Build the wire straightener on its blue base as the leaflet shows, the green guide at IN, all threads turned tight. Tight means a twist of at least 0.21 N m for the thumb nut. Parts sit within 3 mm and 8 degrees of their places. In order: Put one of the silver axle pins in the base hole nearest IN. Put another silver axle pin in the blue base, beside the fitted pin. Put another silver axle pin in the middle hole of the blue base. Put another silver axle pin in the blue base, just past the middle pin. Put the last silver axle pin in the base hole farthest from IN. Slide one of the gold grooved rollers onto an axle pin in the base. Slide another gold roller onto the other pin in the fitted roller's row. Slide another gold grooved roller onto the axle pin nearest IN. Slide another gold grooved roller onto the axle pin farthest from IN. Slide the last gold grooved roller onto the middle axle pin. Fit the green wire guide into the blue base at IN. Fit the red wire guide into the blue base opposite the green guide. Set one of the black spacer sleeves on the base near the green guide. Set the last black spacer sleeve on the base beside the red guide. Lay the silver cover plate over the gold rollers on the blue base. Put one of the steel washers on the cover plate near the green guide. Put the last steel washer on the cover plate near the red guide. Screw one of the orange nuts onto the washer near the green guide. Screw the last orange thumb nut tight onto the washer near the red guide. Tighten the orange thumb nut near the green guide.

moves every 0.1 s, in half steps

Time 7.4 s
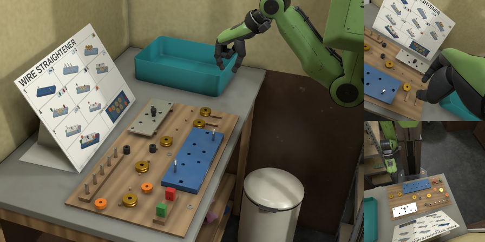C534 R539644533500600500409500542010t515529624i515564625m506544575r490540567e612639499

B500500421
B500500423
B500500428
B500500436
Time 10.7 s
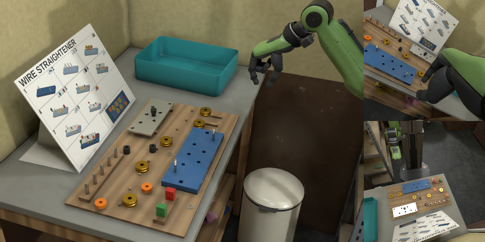C534 R556644508500600500408500538010t515529624i515564625m506544575r490540567e631639477

B500500585
B500500585
B500500583
B500500581
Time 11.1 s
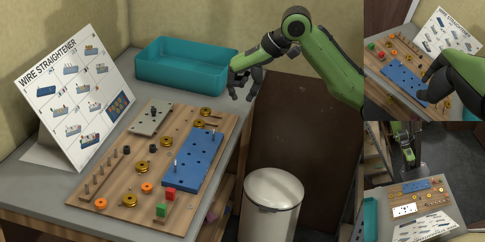C534 R540644489500600500401500515010t515529624i515564625m506544575r490540567e621639476

B500500577
B500500571
B500500564
B500500557
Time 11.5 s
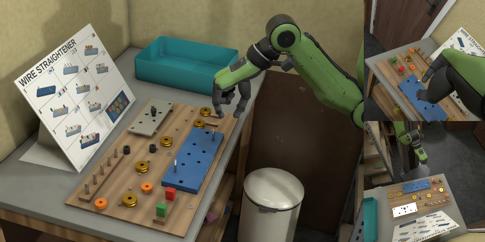C534 R531644469500600500400500494010t515529624i515564625m506544575r490540567e613639474

B500500548
B500500539
B500500528
B500500518
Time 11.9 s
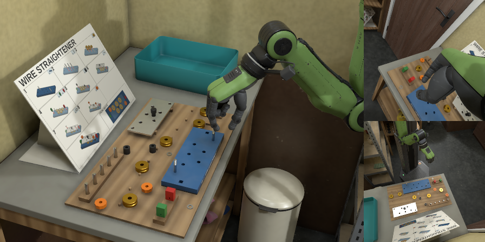C534 R528644457500600500402500482010t515529624i515564625m506544575r490540567e608639471

R501500503
hold
hold
hold
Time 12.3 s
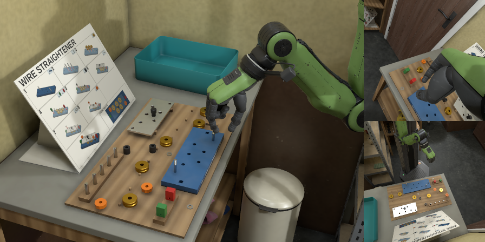C534 R528644456500600500402500481010t515529624i515564625m506544575r490540567e608639471

hold
hold
R500508500e500508500
R500522500e500522500
R500540500e502536501
